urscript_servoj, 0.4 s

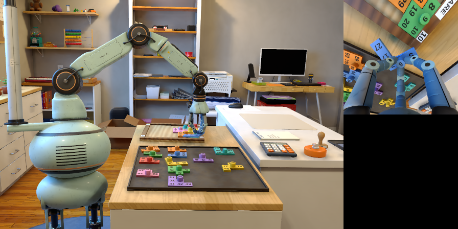R joints 98 52 80 15 49 -2, -123 -601 796, 0 -2 -100, -27 -96 2, 16, tips 0 -17 147, 15 9 147, -13 7 146. Torso joints 191. Base. Camera -1521 -6 1197, 93 -30 -21, -30 -95 2
servoj([1.7157, 0.9109, 1.3934, 0.2534, 0.8577, -0.0376])
rq_move(226)
set_thumb([0.000, -0.017, 0.147])
set_index([0.015, 0.009, 0.147])
set_middle([-0.013, 0.007, 0.146])
set_torso([0.191])
set_base([0.000, 0.000, 0.0000])

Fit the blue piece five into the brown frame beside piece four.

servoj([1.5625, 0.9416, 1.2699, 0.2513, 0.9178, -0.1158])
rq_move(252)
set_thumb([0.000, -0.010, 0.144])
set_index([0.008, 0.002, 0.144])
set_middle([-0.008, 0.004, 0.143])
